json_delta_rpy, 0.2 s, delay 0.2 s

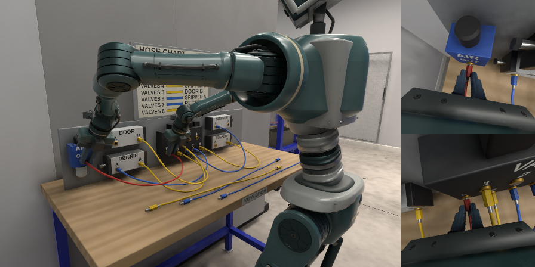R 583 98 84, 48 0 -88, 0 -100 0, 13. L 582 460 126, 48 22 -85, 0 -97 -25, 13. Base. Camera -284 721 397, 72 -66 -21, -68 -73 1

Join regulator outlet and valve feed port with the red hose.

{"right": {"position": {"x": -0.1, "y": 0.0, "z": 0.0}, "rotation": {"roll": -0.1, "pitch": -0.3, "yaw": -0.1}, "grip": 0.00}, "left": {"position": {"x": 0.7, "y": -0.1, "z": -0.3}, "grip": 0.00}}
